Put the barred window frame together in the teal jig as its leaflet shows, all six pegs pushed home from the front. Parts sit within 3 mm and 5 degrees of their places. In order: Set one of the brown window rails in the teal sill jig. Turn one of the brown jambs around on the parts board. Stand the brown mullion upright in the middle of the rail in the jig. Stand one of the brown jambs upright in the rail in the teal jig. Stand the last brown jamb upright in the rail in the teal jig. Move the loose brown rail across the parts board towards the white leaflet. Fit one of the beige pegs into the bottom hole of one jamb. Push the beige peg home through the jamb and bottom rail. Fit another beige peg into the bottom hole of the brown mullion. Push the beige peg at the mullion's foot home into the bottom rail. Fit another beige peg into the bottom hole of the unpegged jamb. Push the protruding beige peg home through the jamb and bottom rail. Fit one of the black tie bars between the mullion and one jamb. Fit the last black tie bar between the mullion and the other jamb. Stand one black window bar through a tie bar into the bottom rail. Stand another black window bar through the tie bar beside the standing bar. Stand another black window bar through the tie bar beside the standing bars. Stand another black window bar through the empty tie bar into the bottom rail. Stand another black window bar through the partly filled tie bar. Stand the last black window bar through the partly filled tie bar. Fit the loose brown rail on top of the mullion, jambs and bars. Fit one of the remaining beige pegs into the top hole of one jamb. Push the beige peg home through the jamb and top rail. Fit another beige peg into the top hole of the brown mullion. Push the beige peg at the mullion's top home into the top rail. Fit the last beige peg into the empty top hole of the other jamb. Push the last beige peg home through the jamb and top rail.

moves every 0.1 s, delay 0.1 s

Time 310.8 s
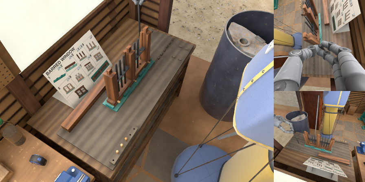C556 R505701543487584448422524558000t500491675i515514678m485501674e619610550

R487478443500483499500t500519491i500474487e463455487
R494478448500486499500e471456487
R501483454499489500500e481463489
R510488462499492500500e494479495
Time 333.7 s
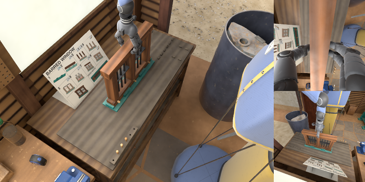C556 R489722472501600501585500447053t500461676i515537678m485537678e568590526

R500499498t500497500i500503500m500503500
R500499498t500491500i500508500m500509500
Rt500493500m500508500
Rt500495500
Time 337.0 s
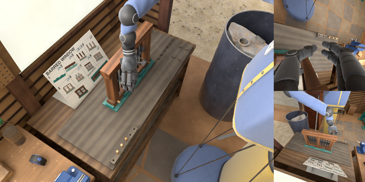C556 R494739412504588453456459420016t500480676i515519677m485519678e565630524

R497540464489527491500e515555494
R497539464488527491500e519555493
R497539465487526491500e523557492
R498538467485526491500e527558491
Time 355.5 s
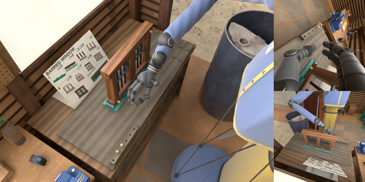C556 R498761404454561435426433490020t500478677i515520678m485520678e614672534

R477521444493500480500e440520462
R477521444494501480500e443519458
R480521449495501484500e452518459
R484521456497500489500
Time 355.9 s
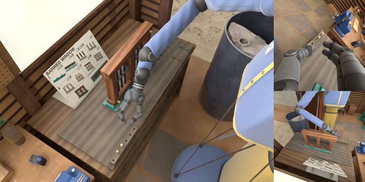C556 R488771380472564428410457496020t500478677i515520678m485520678e587682517

R490519467498500493500
R494514478
R497508488
hold
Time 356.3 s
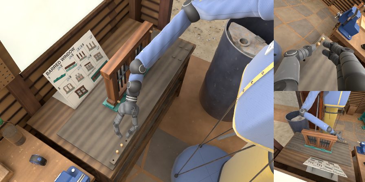C556 R484779367478564426406465498020t500478677i515520678m485520678e576689504

hold
hold
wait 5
R500500499
R500500500
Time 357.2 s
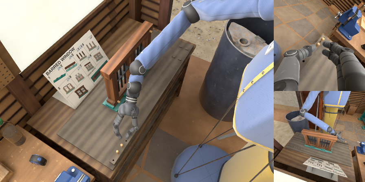C556 R483779367478564426406465498020t500478677i515520678m485520678e575689503

hold
R501499499
hold
hold
R500502495
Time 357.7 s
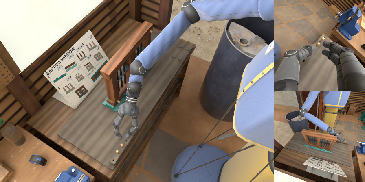C556 R483779367478564426406465498020t500478677i515520678m485520678e576689503

R500507490
R499512484
R498515480e491509484
R497514481501501500500e491507485
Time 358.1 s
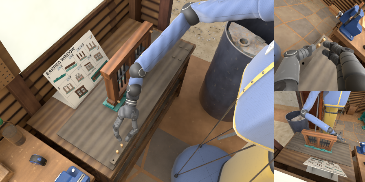C556 R483782363478564426406465498020t500478677i515520678m485520678e574692500

R497510486
R498505492
R500501496500500500500
hold
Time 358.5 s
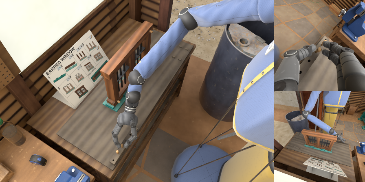C556 R482787358478565427406465498020t500478677i515520678m485520678e572694494

hold
Rt500502500i500499500m500499500
Rt500506500i500495500m500495500
hold
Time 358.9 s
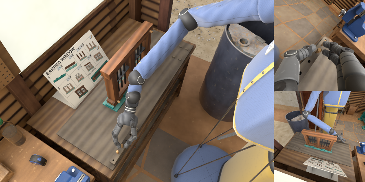C556 R482787357478564427406465498018t500479677i515519678m485520678e572695494

Rt500506500i500495500m500495500
Rt500506500i500494500m500495500
Rt500506500i500495500m500494500
Rt500501499i500494499m500499499
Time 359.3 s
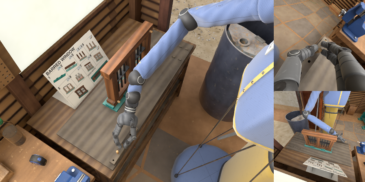C556 R482787357478564427406465498006t500486678i515513678m485515679e571695494

Rt500503498i500499499m500497498
Rt500506497i500498499m500494498
R501494499t500507498
R501484499t500506498m500494498
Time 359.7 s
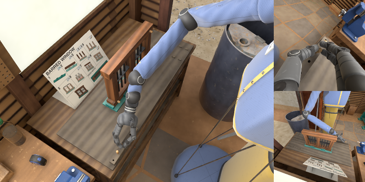C556 R482787357478564427406465498003t500487677i515509677m485516679e572695494

R501476499
R501473500t500504499
R503470506501500503500e501485516
R507466516503500507500
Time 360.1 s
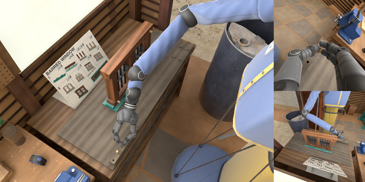C556 R482777358477564427407464498002t500488677i515508677m485516679e572692497

R513467530505500513500
R518472545507500519500e543483545
R522475553508500523500e554483547
R523476554509500524500e559484544
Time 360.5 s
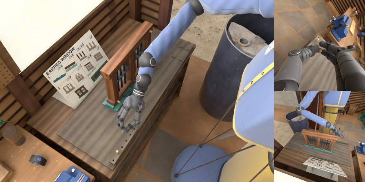C556 R488764374462564433417445494002t500488677i515508677m485516679e582684512

R522477553510501523500e562485539
R520477553510501523500e564486534
R520477553511501523500e566485530
R521478554511502523500e568485526
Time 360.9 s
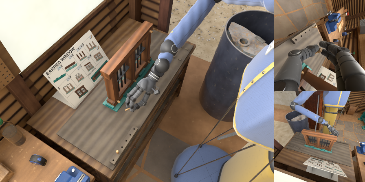C556 R497753398441557443440422484002t500488677i515508677m485516679e608677530

R521477554511502523500e567485521
R521478554512502523500e565485517
R521478554513503523500e562484513
R521478554513503523500e558483510
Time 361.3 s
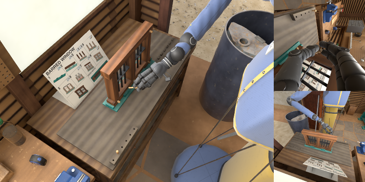C556 R505743423423544454468410469002t500488677i515508677m485516679e636670540

R520478554513504523500e553483507
R520478554513504522500e547482505
R518480550512504520500
R515484544510504518500
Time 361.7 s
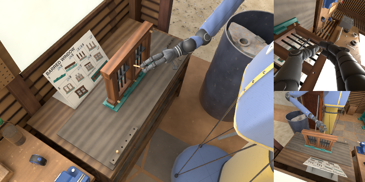C556 R514733447410525464494412452002t500488677i515508677m485516679e658661544

R508491533508504513500
R499501521505503508500
R495505510
hold
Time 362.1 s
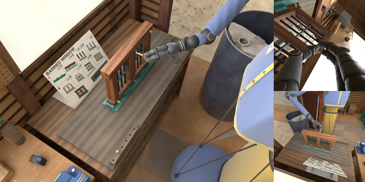C556 R516730460406514470505417444002t500488677i515508677m485516679e667658544

hold
hold
hold
hold
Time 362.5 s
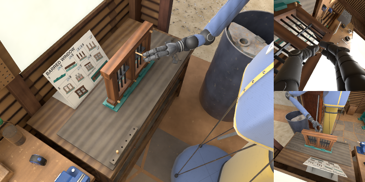C556 R516730460405514470506417444002t500488677i515508677m485516679e667659543

R500499499
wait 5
R500498498
hold
hold
hold
R500498498
R499496498502500501500
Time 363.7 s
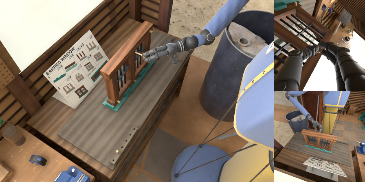C556 R515730460405514470506417444002t500488677i515508677m485516679e666659543

R499495498502499501500
R499495498502499501500
R498495498502499501500
R498496498502499501500
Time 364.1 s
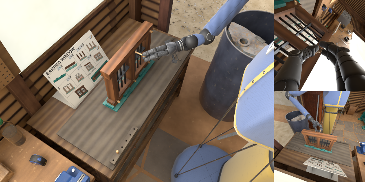C556 R515729460406513470507419442002t500488677i515508677m485516679e666659544

R498497499
R497497501
R496498502
R496499501
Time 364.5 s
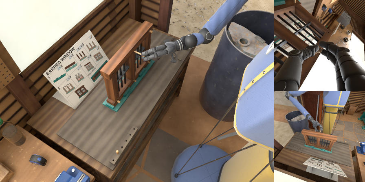C556 R513728460406513469508420441002t500488677i515508677m485516679e666659544

R496499501
R496498501
R497498501501500500500
R497498501
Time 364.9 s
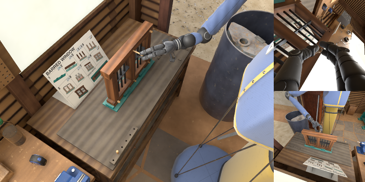C556 R511728461406513469508420441002t500488677i515508677m485516679e665659544

R496499501
R496499501
R497499501
R497498501
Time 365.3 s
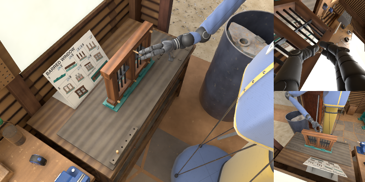C556 R510728463406513469508420440002t500488677i515508677m485516679e664659544

R496498501
R496499501
R497499501e496498501
R497499501
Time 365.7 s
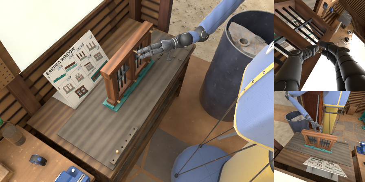C556 R508728464406513469508420440002t500488677i515508677m485516679e663659544

R496499501
R496498501
R497498501
hold
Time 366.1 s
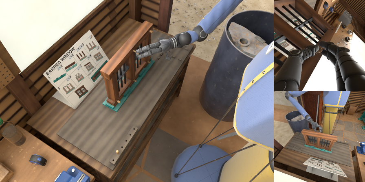C556 R506728465406513469508420440002t500488677i515508677m485516679e662659544

hold
Rt500503499m500493498
Rt500501499m500497499
Rt500499500m500501500
Rt500499500i500502500m500502500
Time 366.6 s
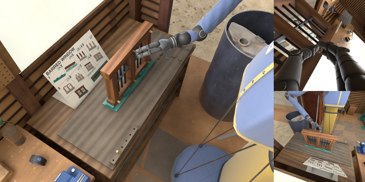C556 R506728465406513469508420440003t500487677i515508677m485516679e661659544

Rt500498500i500504500m500503500
Rt500496500i500505500m500504500
Rt500492499i500509500m500506499
Rm500503499
